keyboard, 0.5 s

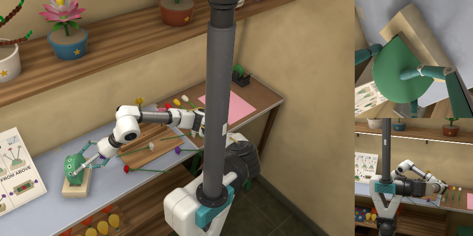R -337 1072 782, -67 73 -11, 39 22 -89, 96, tips 0 -70 201, -17 -12 179, -62 36 200. Base. Camera 1152, 3 70 72, 100 -5 0

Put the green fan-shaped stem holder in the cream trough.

> f6 e1 j8 x15
